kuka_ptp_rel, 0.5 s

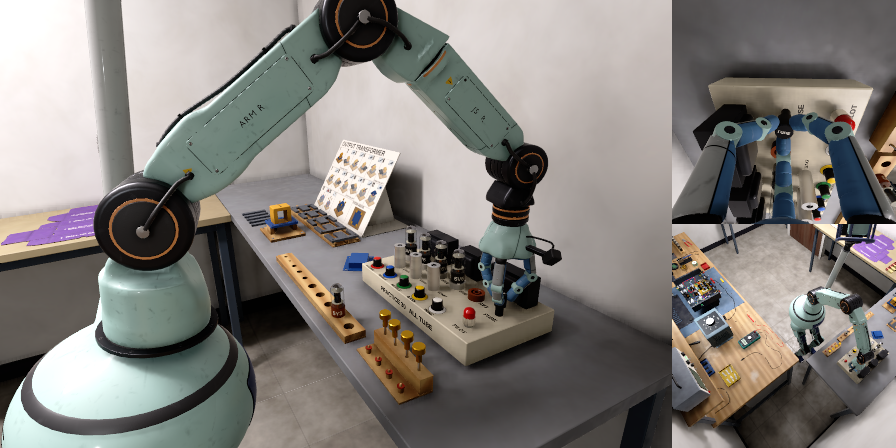R joints 11 39 89 4 45 -165, 541 -98 99, 2 2 -100, -88 48 -1, 15, tips 0 -15 146, 13 8 145, -15 8 146. Torso joints 284. Base. Camera -5 -586 493, 38 86 -33, 91 -42 -5

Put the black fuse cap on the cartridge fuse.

PTP_REL {A1 0.10, A2 -0.08, A3 0.16, A4 0.03, A5 -0.08, A6 -0.12}
GRIP(0.9)
